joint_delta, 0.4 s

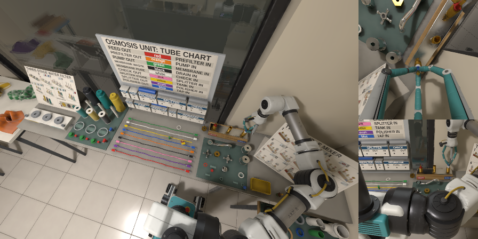R joints 98 41 -87 68 -90 95 -160, 660 -245 115, 2 0 -100, 99 13 2, 6, tips 0 -10 199, 9 4 199, -7 4 199. Torso joints 308. Base. Camera 102 16 971, 47 19 -86, 36 -93 -1

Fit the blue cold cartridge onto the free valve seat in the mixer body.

R492502498505495490501494t500511496i487491494m512491495 B500500500
